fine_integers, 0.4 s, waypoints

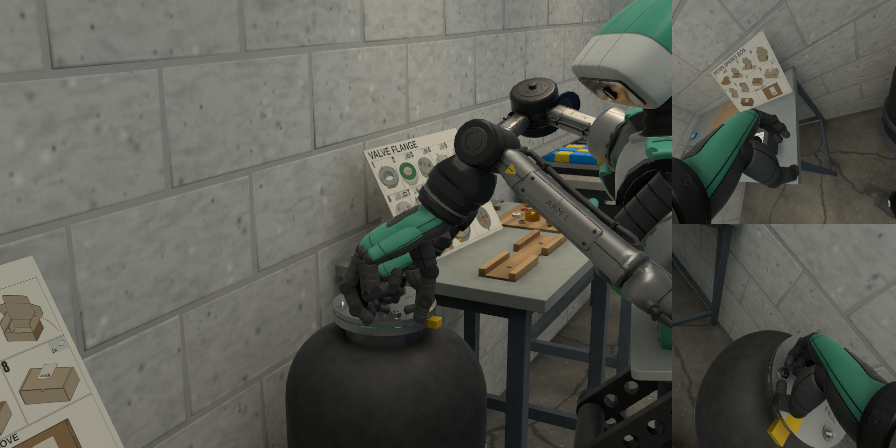R 472 -83 29, -2 4 -100, 99 17 -1, 13, tips 17 27 106, 17 66 107, 6 44 74, -10 40 66, -21 39 60. L 339 399 231, 0 -1 -100, -99 -17 1, 44, tips 15 -17 125, 24 -76 125, 6 -77 125, -10 -40 66, -22 -39 60. Base. Camera 100 1230 567, 34 -91 -26, -94 -34 -3
47179,-8293,2870,-19988,-23692,-343,1257,1724,2724,10617,1739,6608,10735,650,4355,7441,-997,4019,6579,-2138,3922,5957,33900,39931,23114,23951,-20184,37,4420,1507,-1720,12452,2379,-7607,12539,643,-7675,12541,-959,-4037,6639,-2166,-3949,5956,0,0,0

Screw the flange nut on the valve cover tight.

47423,-8372,2827,-17756,-25323,-529,1301,1735,2730,10614,1711,6615,10735,567,4362,7465,-1002,4024,6509,-2074,3933,5913,33910,39927,23133,23957,-20189,25,4415,1513,-1727,12453,2382,-7610,12537,641,-7671,12544,-959,-4039,6651,-2134,-3951,5891,6,-9,-2
